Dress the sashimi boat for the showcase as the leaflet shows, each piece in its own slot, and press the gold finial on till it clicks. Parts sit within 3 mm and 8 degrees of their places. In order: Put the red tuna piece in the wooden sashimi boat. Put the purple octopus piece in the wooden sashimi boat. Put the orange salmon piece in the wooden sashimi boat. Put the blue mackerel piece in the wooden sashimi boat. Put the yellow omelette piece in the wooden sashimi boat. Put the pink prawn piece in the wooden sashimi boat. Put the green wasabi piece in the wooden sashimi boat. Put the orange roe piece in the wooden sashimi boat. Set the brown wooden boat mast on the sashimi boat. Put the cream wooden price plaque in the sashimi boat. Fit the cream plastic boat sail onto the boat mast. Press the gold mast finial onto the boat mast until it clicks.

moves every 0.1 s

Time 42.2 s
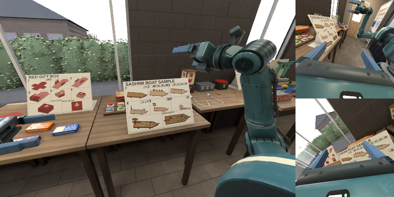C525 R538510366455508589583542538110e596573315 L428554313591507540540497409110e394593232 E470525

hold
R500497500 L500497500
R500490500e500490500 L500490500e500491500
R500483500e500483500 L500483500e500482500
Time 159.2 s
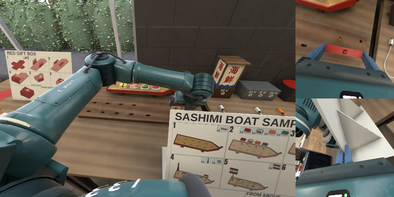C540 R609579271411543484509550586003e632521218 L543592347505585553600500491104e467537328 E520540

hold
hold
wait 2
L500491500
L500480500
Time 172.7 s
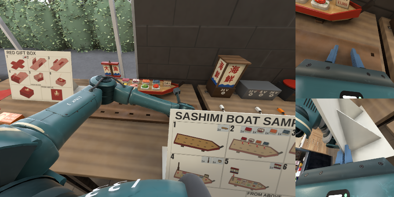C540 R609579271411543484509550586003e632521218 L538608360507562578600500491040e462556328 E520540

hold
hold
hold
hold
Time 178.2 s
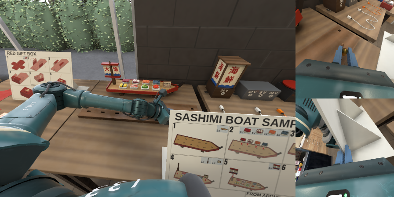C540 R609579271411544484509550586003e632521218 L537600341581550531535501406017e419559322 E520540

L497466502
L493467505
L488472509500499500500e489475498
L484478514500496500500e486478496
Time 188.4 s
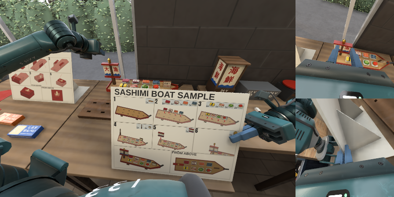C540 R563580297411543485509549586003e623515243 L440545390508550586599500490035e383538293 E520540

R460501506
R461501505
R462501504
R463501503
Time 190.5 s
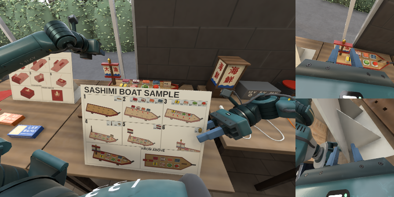C540 R540581300411543484509550586043e617513254 L440545390508550586599500490035e383538293 E520540

R519496500
R524494501
R527494500
R528494500
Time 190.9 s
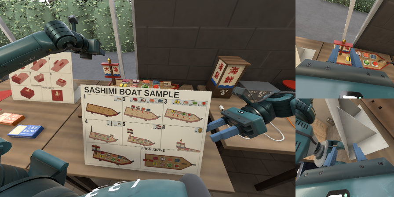C540 R550579300411543485509549586050e620513249 L440545390509550586599500490035e383538293 E520540

R527494501
R525494501
R520495500
R514497500
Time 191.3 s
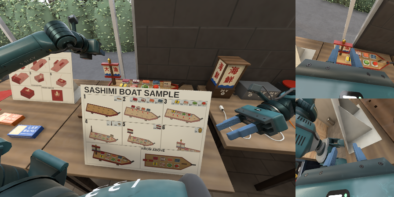C540 R561576300411543485509549587050e622513246 L440545390509550586599500490035e383538293 E520540

R507499501
hold
R500500500
hold
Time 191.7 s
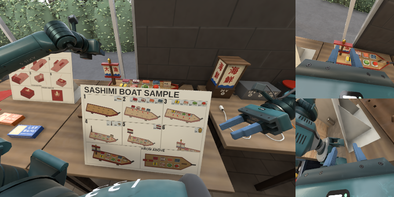C540 R563576301411543484509549587050e622514245 L440545390508550586599500490035e383538293 E520540

hold
hold
hold
hold
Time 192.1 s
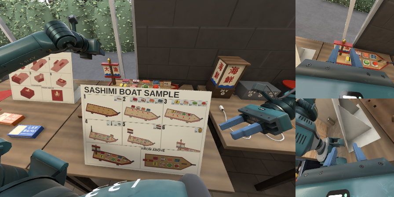C540 R563576300411543484509549587050e622513245 L440545390508550586599500490035e383538293 E520540

hold
hold
hold
hold
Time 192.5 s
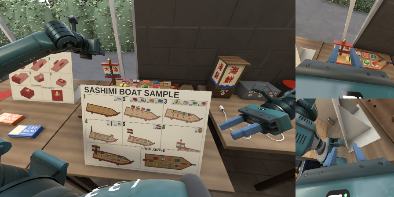C540 R563576300411543484509549587050e622513245 L440545390508550586599500490035e383538293 E520540

done
